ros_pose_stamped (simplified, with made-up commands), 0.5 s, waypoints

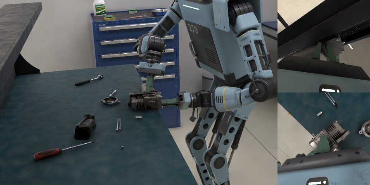R 414 127 91, 32 30 -90, 72 -70 2, 0. L 344 117 12, 97 -25 0, 19 74 64, 18. Base. Camera 969 1721 697, -29 -89 -34, -95 32 -5
right_pose: {position: {x: 0.4139, y: 0.1268, z: 0.0906}, orientation: {x: -0.896, y: -0.382, z: -0.212, w: 0.078}}
right_gripper: {position: 0.0000}
left_pose: {position: {x: 0.3436, y: 0.1170, z: 0.0115}, orientation: {x: 0.321, y: 0.629, z: 0.157, w: 0.691}}
left_gripper: {position: 0.0178}
base: {forward: 0.0000, left: 0.0000, turn_left: 0.000}

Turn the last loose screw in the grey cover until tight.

right_pose: {position: {x: 0.4133, y: 0.1258, z: 0.0797}, orientation: {x: -0.898, y: -0.383, z: -0.203, w: 0.074}}
left_pose: {position: {x: 0.3442, y: 0.1174, z: 0.0107}, orientation: {x: -0.065, y: 0.701, z: -0.234, w: 0.670}}
base: {forward: 0.0002, left: 0.0002, turn_left: 0.001}
